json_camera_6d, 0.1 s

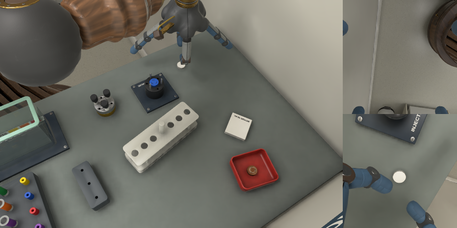R 32 -193 830, -3 51 86, -10 -86 51, 37, tips 0 -28 163, 146 0 157, 0 28 163, -146 0 158. L -176 -544 982, -2 51 86, -6 86 -51, 195, tips 0 110 179, 110 0 179, 0 -110 179, -110 0 179. Base. Camera 688, 2 -50 -86
{"right": {"position": [0.032, -0.193, 0.830], "rotation": [-0.995, 0.069, -0.076, -0.099, -0.857, 0.506], "gripper": 0.037, "thumb": [0.000, -0.028, 0.163], "index": [0.146, 0.000, 0.157], "middle": [0.000, 0.028, 0.163], "ring": [-0.146, 0.000, 0.158]}, "left": {"position": [-0.176, -0.544, 0.982], "rotation": [0.998, 0.061, -0.011, -0.058, 0.859, -0.508], "gripper": 0.195, "thumb": [0.000, 0.110, 0.179], "index": [0.110, 0.000, 0.179], "middle": [0.000, -0.110, 0.179], "ring": [-0.110, 0.000, 0.179]}, "base": [0.000, 0.000, 0.000]}

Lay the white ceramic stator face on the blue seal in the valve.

{"right": {"position": [0.033, -0.185, 0.844], "rotation": [-0.996, 0.063, -0.062, -0.085, -0.861, 0.501], "gripper": 0.037, "thumb": [0.000, -0.028, 0.163], "index": [0.146, 0.000, 0.157], "middle": [0.000, 0.028, 0.163], "ring": [-0.146, 0.000, 0.158]}, "left": {"position": [-0.177, -0.543, 0.982], "rotation": [0.998, 0.061, -0.012, -0.058, 0.860, -0.507], "gripper": 0.195, "thumb": [0.000, 0.110, 0.179], "index": [0.110, 0.000, 0.179], "middle": [0.000, -0.110, 0.179], "ring": [-0.110, 0.000, 0.179]}, "base": [0.000, 0.000, 0.000]}
